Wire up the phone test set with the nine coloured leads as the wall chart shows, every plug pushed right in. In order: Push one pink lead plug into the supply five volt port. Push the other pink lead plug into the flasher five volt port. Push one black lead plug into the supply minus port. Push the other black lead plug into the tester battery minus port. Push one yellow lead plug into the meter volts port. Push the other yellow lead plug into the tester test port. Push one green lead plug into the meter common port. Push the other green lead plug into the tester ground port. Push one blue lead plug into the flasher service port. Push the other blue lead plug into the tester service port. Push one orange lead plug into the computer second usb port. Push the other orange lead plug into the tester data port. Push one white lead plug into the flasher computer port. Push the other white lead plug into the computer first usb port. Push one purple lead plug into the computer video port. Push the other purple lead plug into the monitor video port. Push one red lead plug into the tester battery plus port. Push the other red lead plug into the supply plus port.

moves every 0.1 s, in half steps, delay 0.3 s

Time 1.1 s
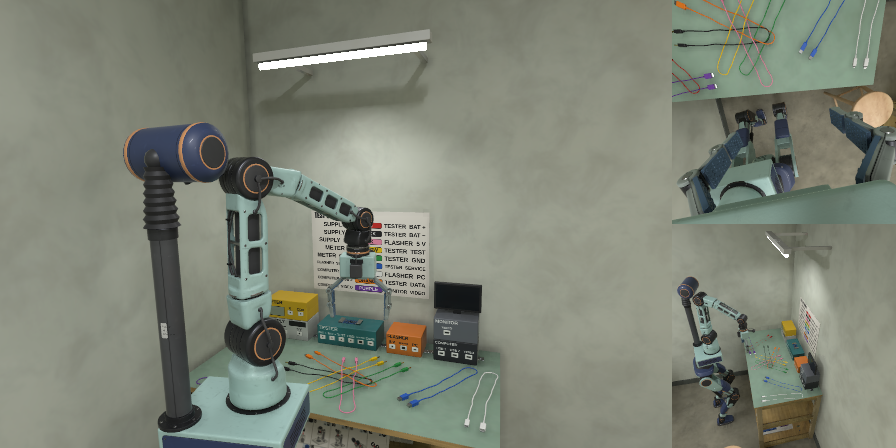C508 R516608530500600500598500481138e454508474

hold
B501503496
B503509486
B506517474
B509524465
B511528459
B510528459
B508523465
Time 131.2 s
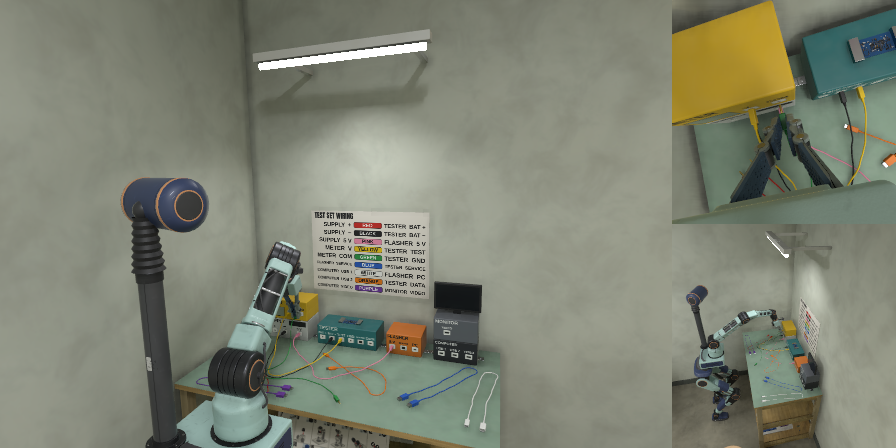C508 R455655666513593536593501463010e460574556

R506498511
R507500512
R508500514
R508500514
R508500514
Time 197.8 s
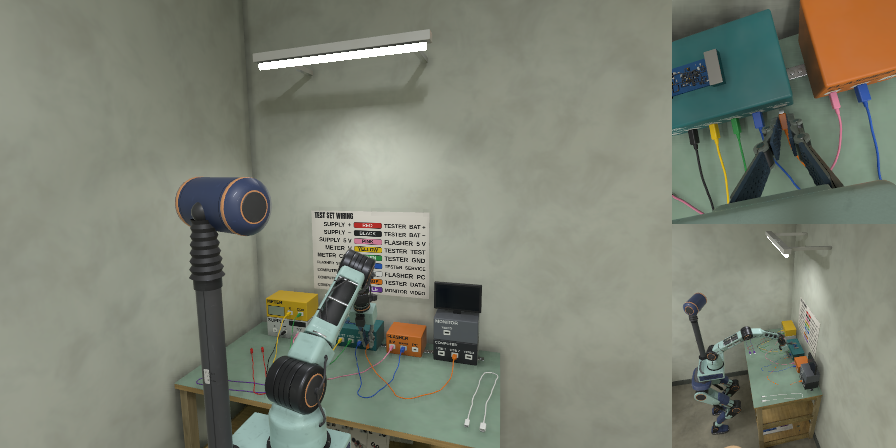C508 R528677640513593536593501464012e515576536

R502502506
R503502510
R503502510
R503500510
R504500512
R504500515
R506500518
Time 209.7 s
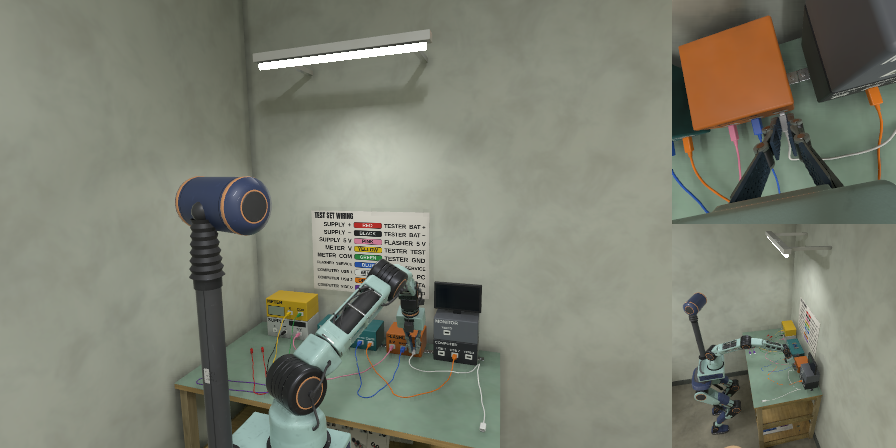C508 R571678626513592536593501463012e535581524

R500500503
R501500504
R502500509
R503500510500498500500
hold
R503500510
hold
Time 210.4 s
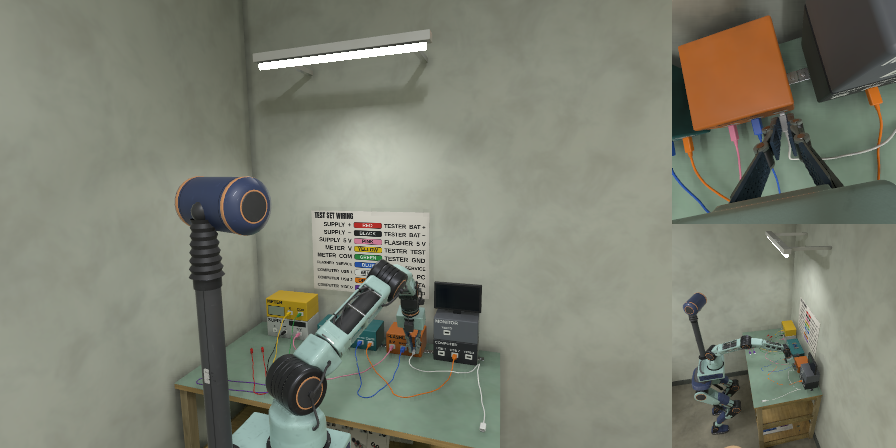C508 R572677626513593535593501463012e535582525

hold
R502500509
R501500507
R500502503
R497504500
R496506498502500499500
hold
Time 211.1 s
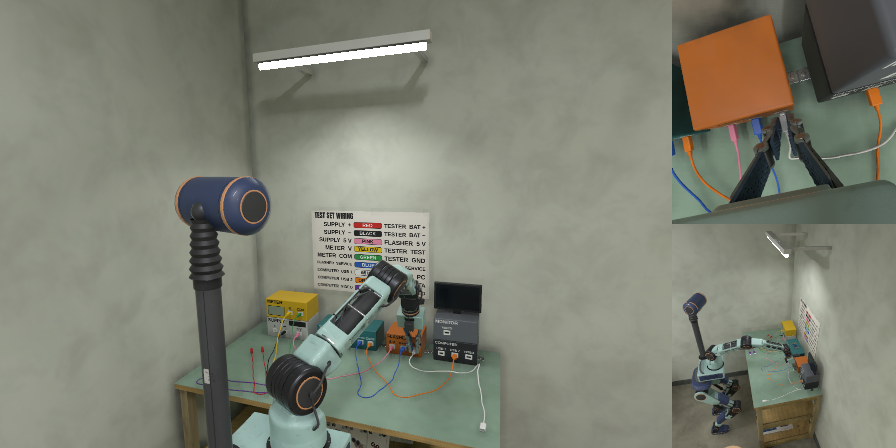C508 R572677627513593535593501463012e535582525

R498504501
R501504504
R501504507
R502506509
R503506510
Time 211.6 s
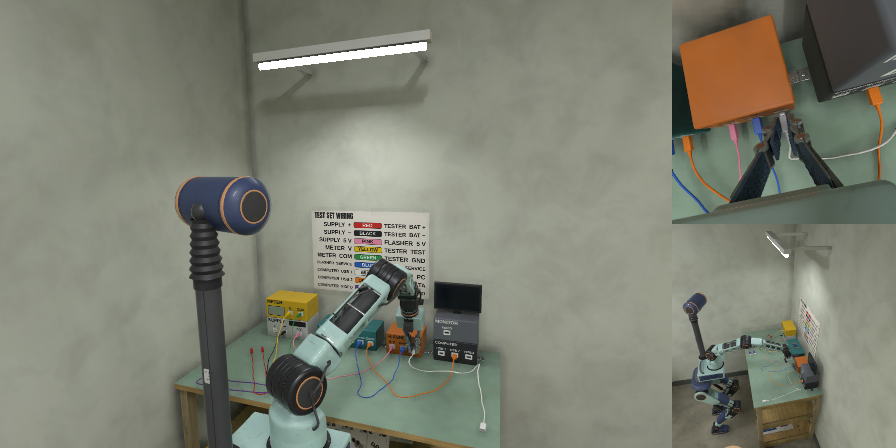C508 R571678626514592536593501463012e534581524

R500502500
R500502500
hold
hold
hold
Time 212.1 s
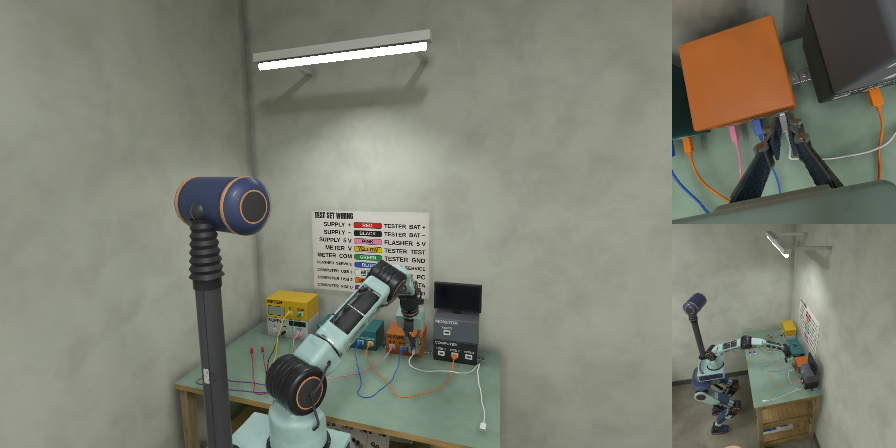C508 R571678627513593535593501463012e534581525

hold
hold
R501504504
R502504506
R502504509
R503504510
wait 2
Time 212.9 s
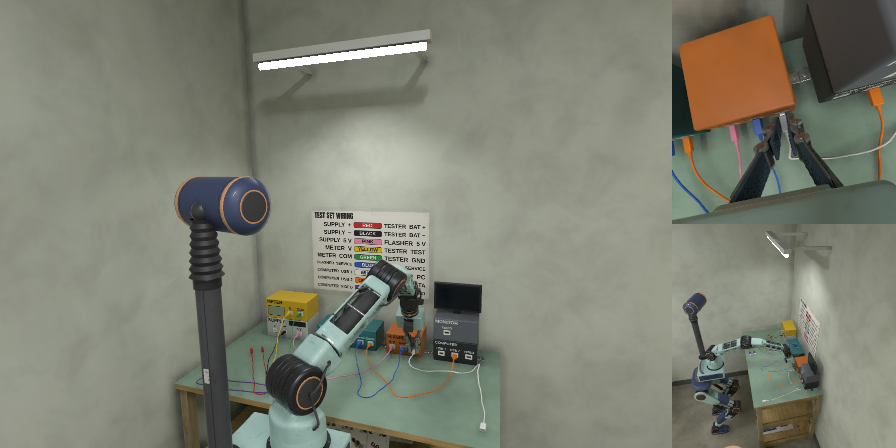C508 R571678627513593535593501463012e534582525

hold
R503502508
R503500510
R504500512
R505500516
R508500519
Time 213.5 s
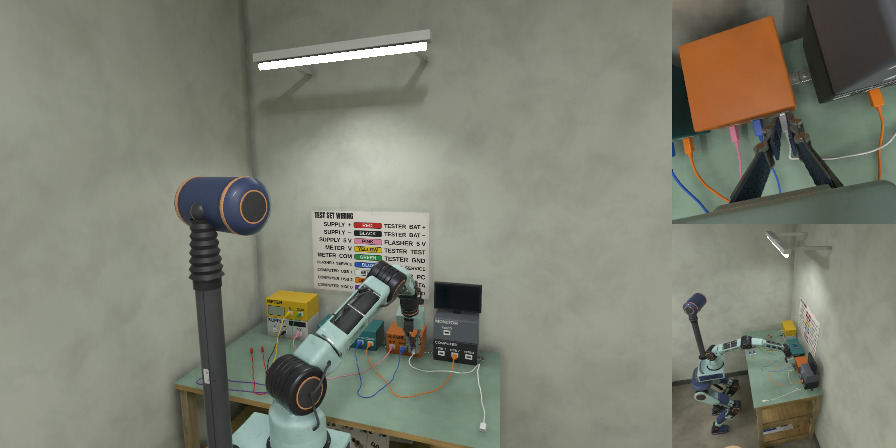C508 R571678627513593535593501463012e534582526

R508500524
R507500522
R510500525
R510500525
hold
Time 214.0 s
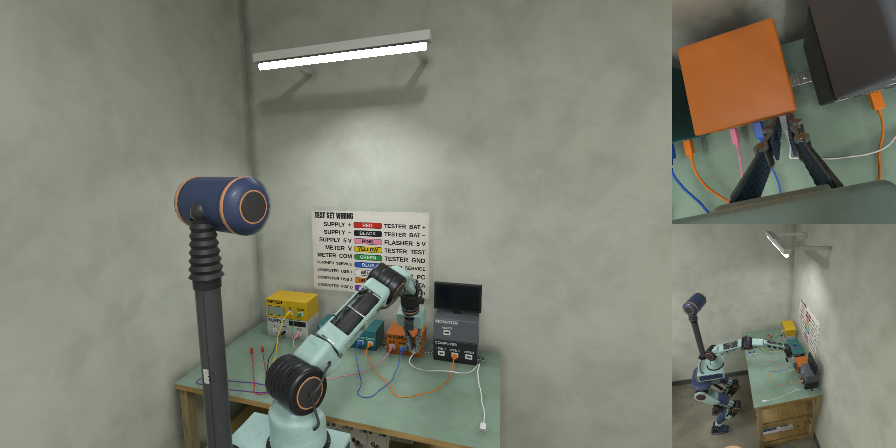C508 R572678628512594533593501463012e534585527

R507500522
R506500518
R505500514
R503500510
R502500506
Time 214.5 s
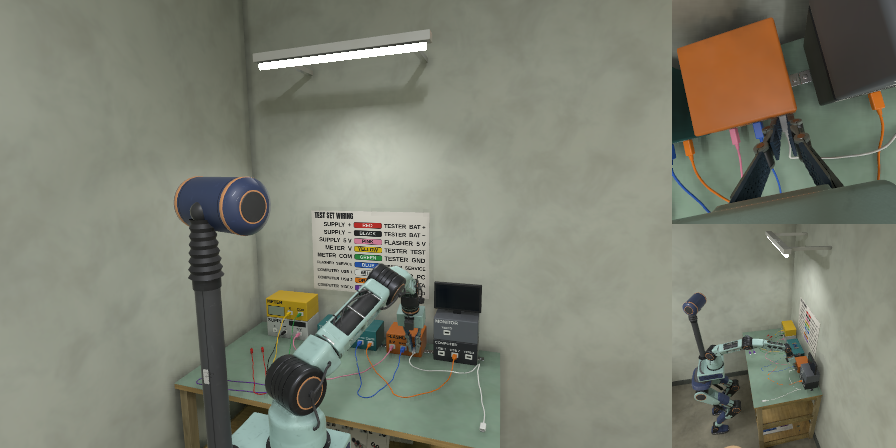C508 R572678628512594533593501463012e534585528

hold
R502498506
hold
hold
R500500500500500500500
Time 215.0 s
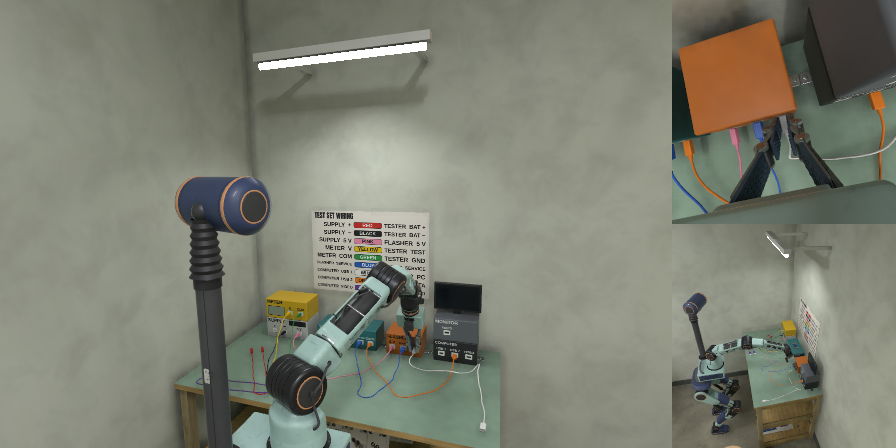C508 R572678628513593535593501463012e534583526

hold
hold
hold
R500500500500500500510
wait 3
R499496498
R496478488502500499500
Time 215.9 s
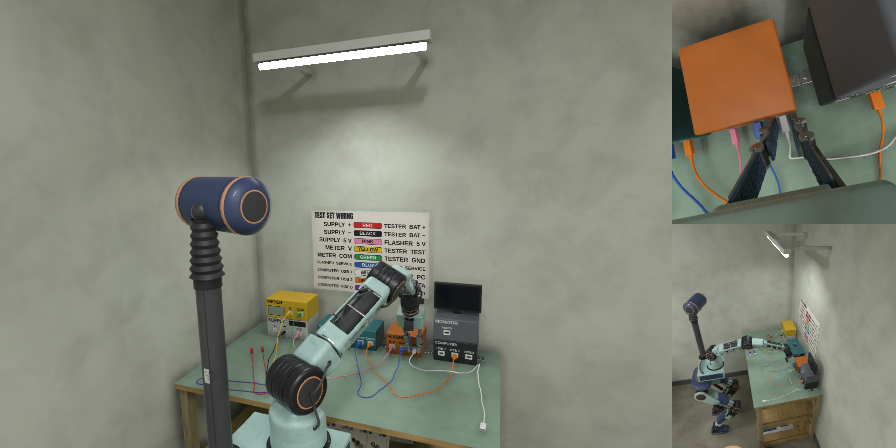C508 R572678628513593535593501463022e534583526

R495458474503504500500
R498450448502524499500
R503456426500544500500
R510474421498558501500
R520492421498568501500
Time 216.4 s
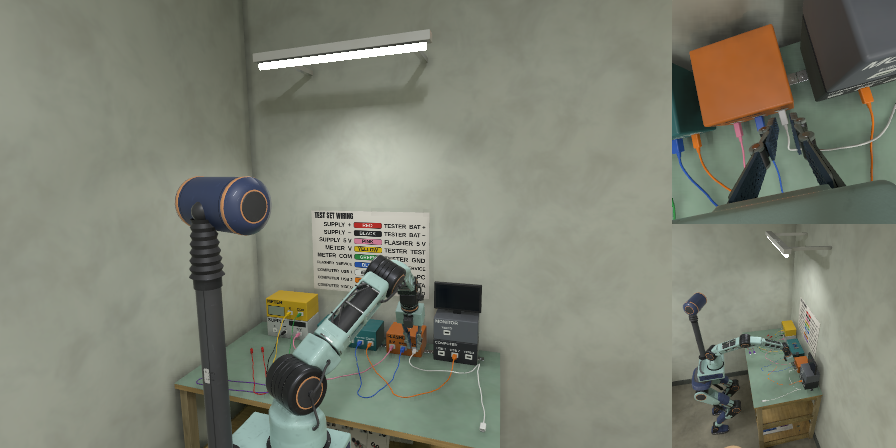C508 R571670622516592535590501456022e531574521

R524502423498574501500
R525500425498572501500
R525502425497574500500e466486509
R523502426497572500500
R525502425497572500500
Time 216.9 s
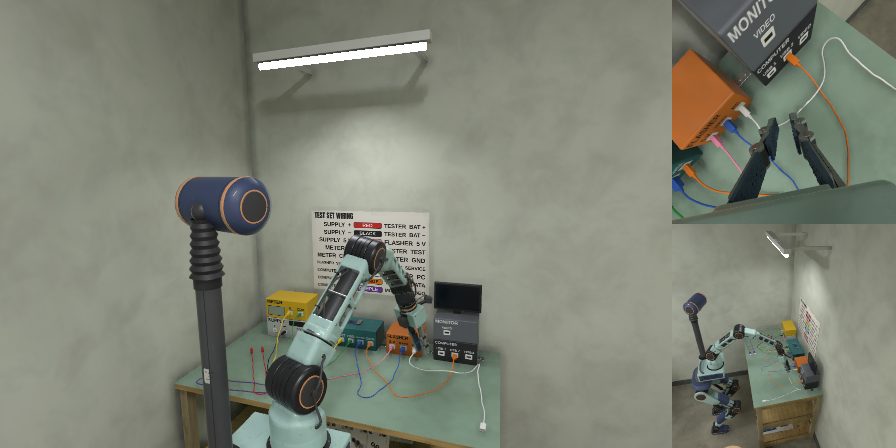C508 R575667603531593522554502416022e520562518

R525500425500574500500
R526502426500574500500
R528502425497574500500
R528502425497572500500
R528500425500572500500
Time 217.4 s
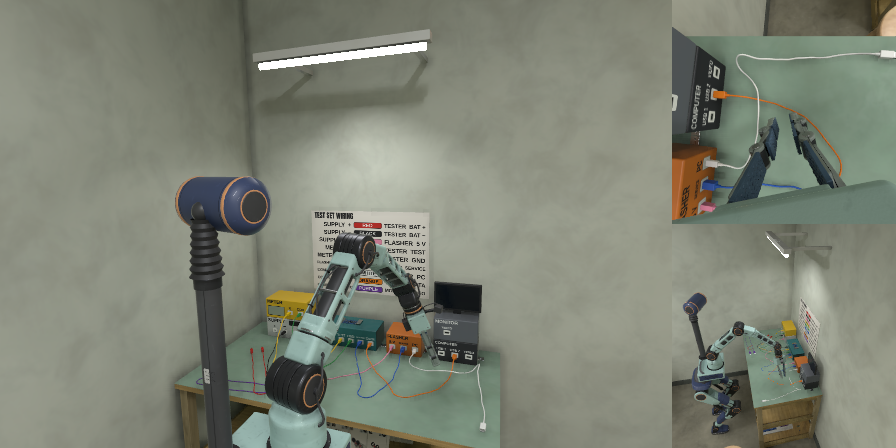C508 R582668581537593495482502402022e513559521

R528500422500574500500
R529502424498574501503
R529502424498572501500e537524499
R529502424500570500500e541522494
R529500424499570498500e539524492
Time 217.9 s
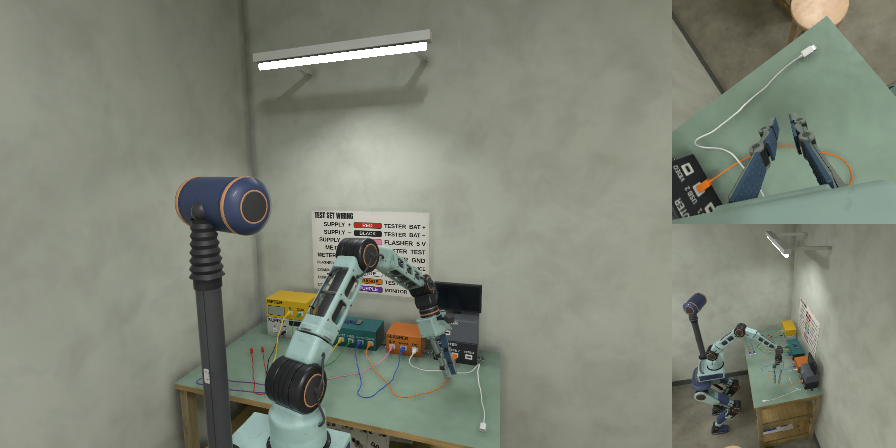C508 R590668560524593472423501436023e517564524

R530502421498572501500
R531502423500572500500
R530502421500572500500
R528508425500568500500
R525516435500560500500
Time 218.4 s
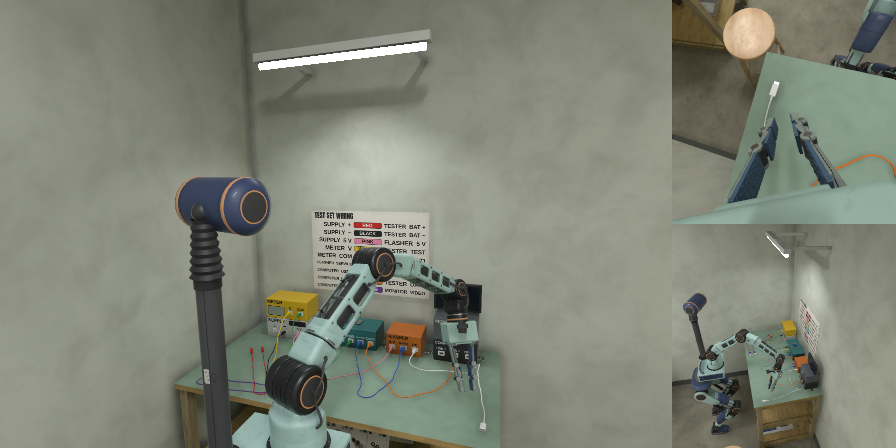C508 R598669539501593463400500499025e529571521

R516530459498536501500
R506538485500512500500
R500526497499502498500
R499510498
hold
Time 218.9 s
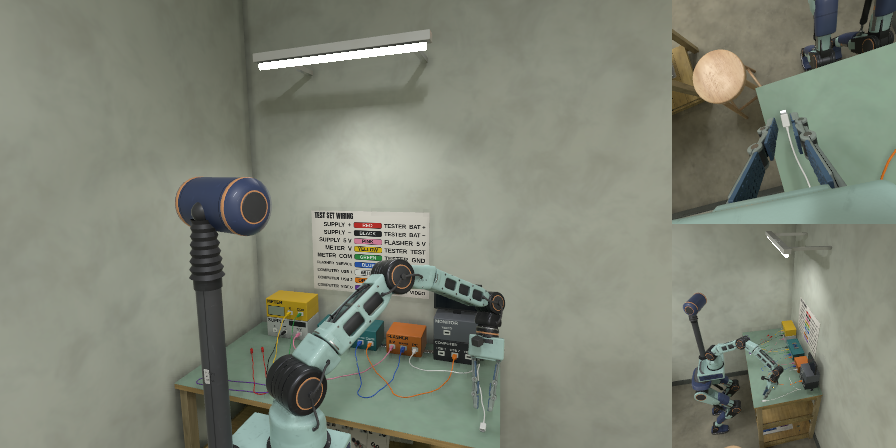C508 R603675525484593467409499541025e538578517

hold
hold
R499520496
R498542491
R499548493
R499534498
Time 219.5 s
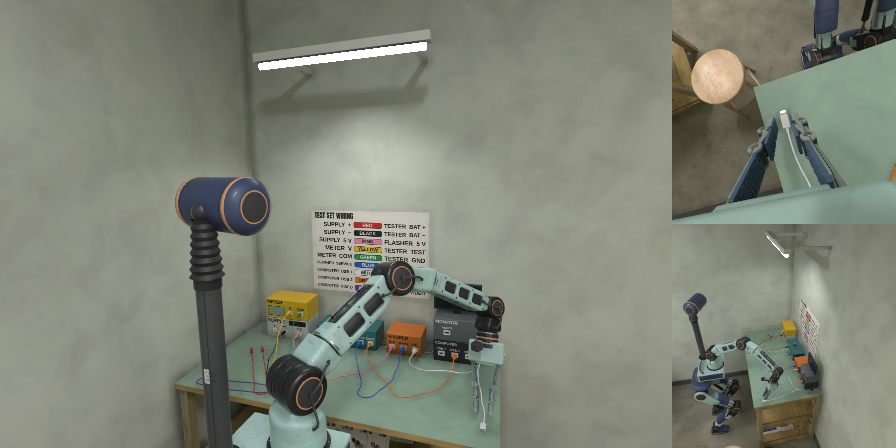C508 R603676525485593466409500541025e538578517

R500518500
R501506502500500500475
hold
hold
hold
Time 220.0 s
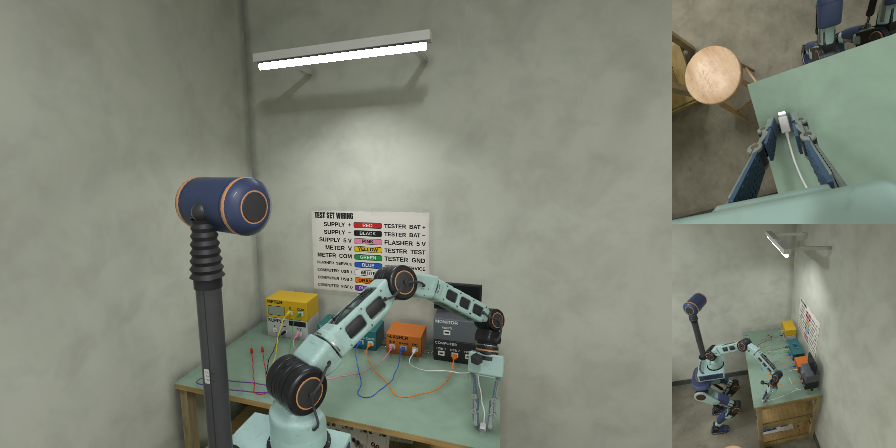C508 R603685524485593466409500541025e540581518

hold
hold
R500496500
R500476500
R500454503500496500500
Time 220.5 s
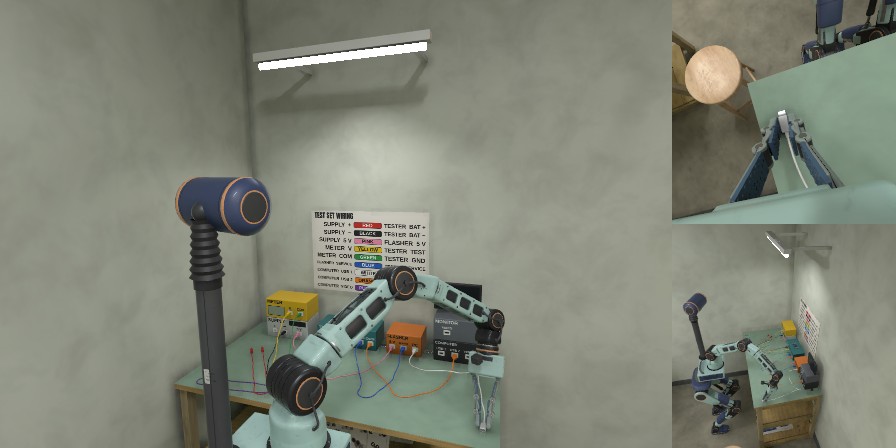C508 R603685524485593466409500541015e540582518

R496440518500480500500
R491438537500462500500
R488460553500446500500e466466509
R489486557498438501500
R488498560498434501500
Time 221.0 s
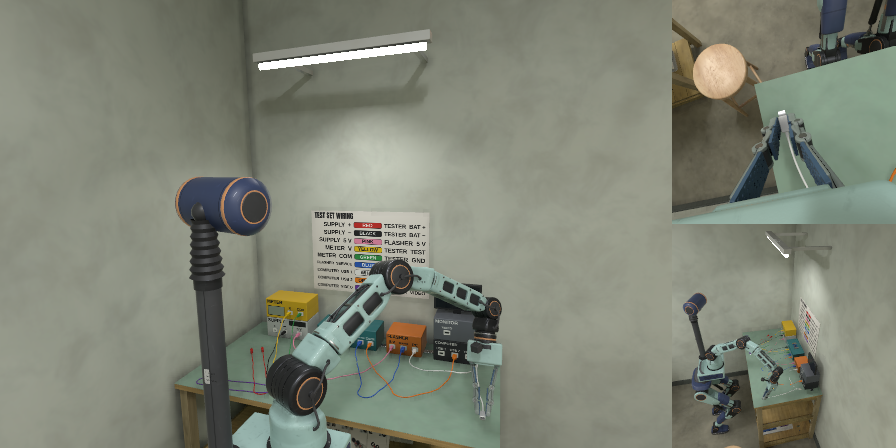C508 R602675527489593465405500531015e537577518

R487498561500434500500
R488498560502434499500
R488498560503436500500
R488498560501436502500
R488498560500434500500
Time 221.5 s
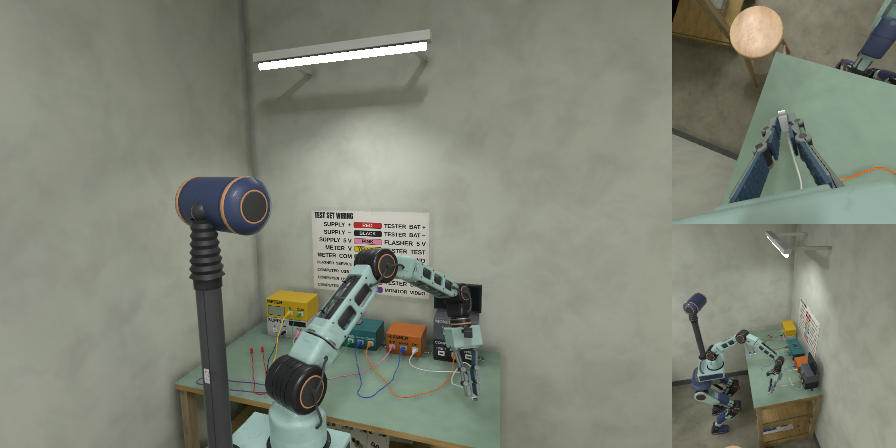C508 R599671544513593465406500467015e525569522

R489500557500434500500
R489498557502436499500
R489498557503436500500
R489498557501434502500
R493498556500434500500e504486479
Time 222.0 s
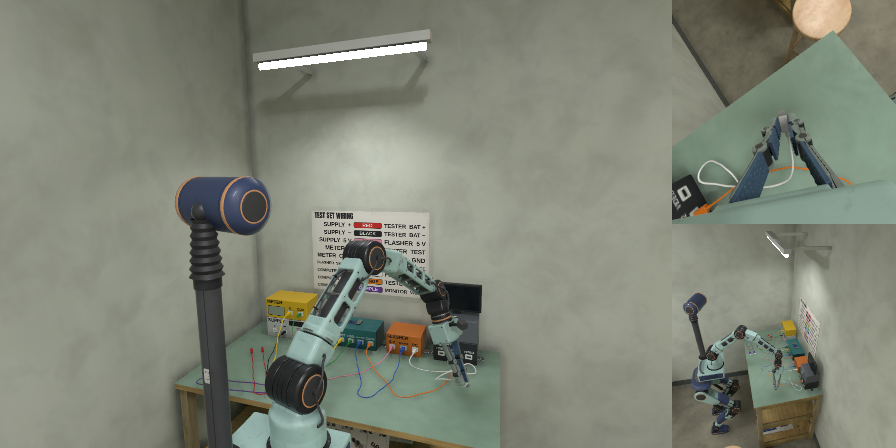C508 R596671560531593479443500418015e519563521

R491498557500436500500e510490477
R491498557501434502500
R490498556501434502500
R493498556502434499500
R491498557502434499500
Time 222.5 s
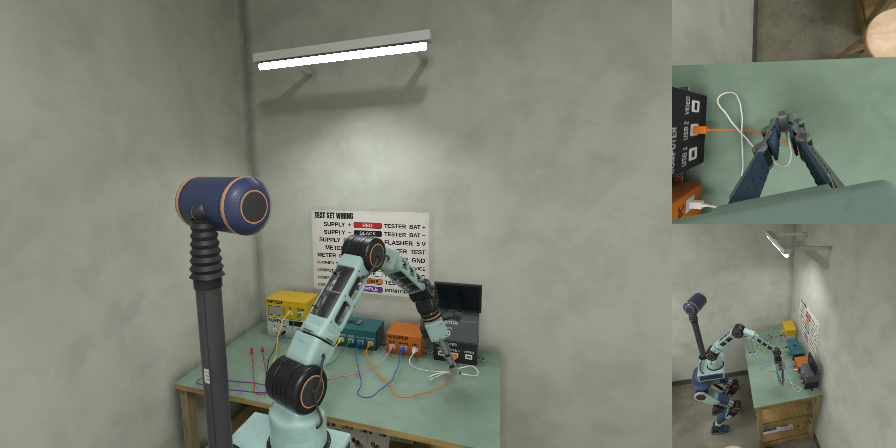C508 R593670574537593498495500400015e519560517

R493500559501434502500
R494498558501434502500
R496498556501434502500
R496500556502434499500
R495504559502434499500
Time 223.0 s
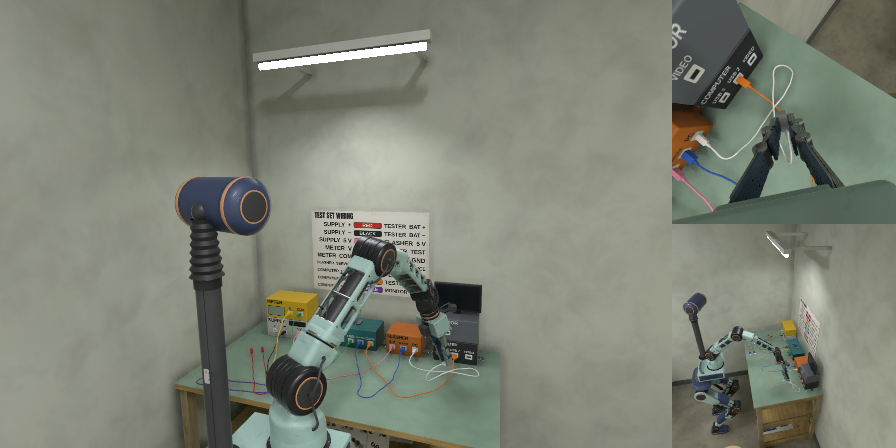C508 R591669592530593523559501419015e528562511

R498508562501440502500
R505524559501460502500
R512542554502480499500
R513538546502492499500
R513524536
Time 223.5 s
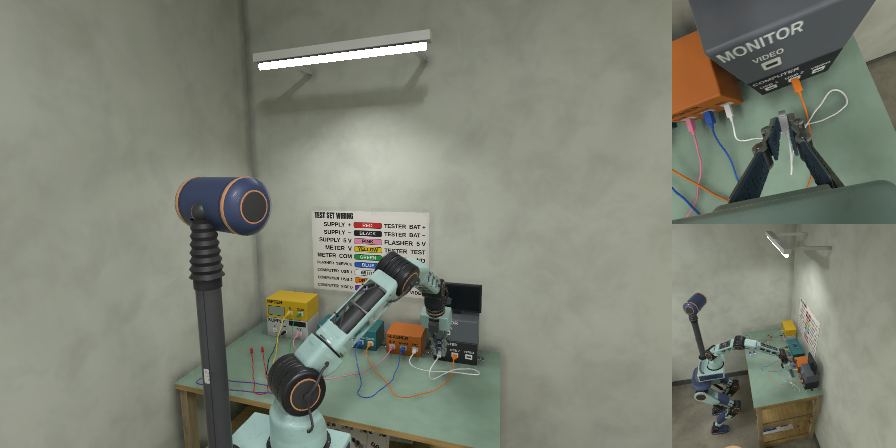C508 R591671607514593535592501460015e542576510

R508510519
hold
hold
hold
hold
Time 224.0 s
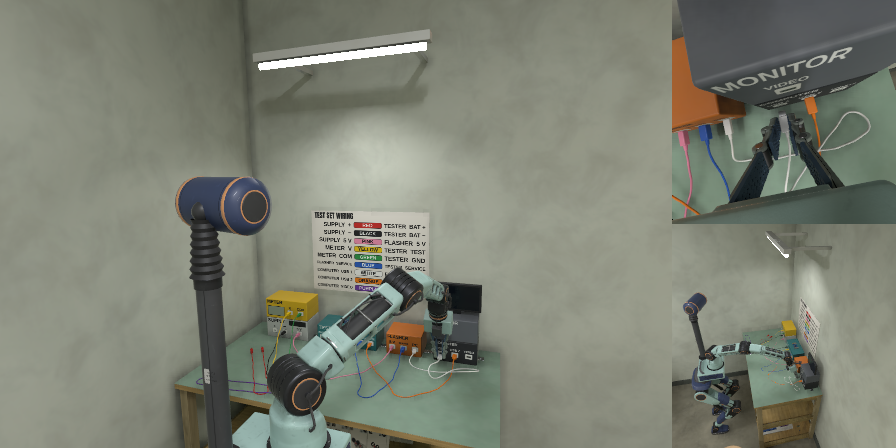C508 R594677615513592536593501464015e543586517

R485500487500504500500e497480487
R468498472500510500500e487456477
R454496460500514500500e476438476
R451500457498514501500e470440478
R460516465497512500500e477462490
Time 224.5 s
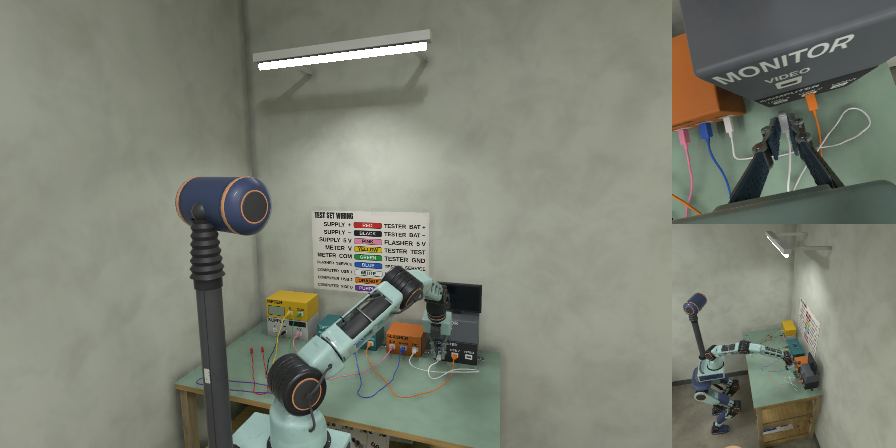C508 R590677612515592536592501460015e542581514

R476530478e488488501
R488536491498502501500
R498528497501502502513
R500516500
hold
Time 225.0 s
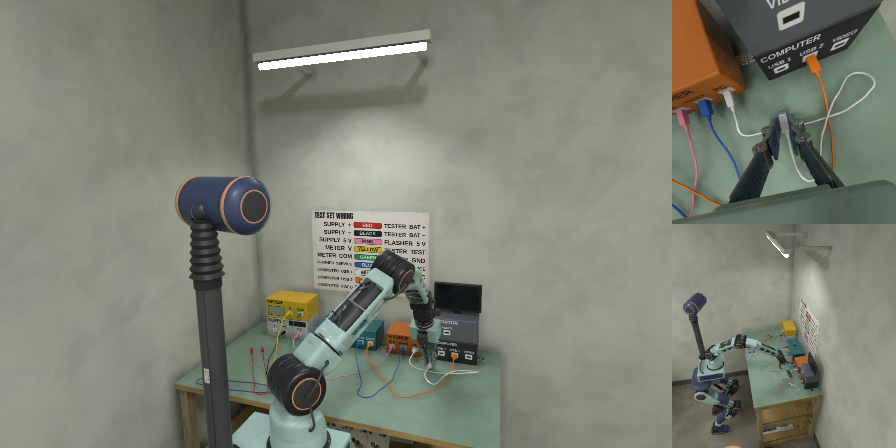C508 R582682605517592534588501453015e537573513

hold
R502498499
R502482499
R500462500
R500454500
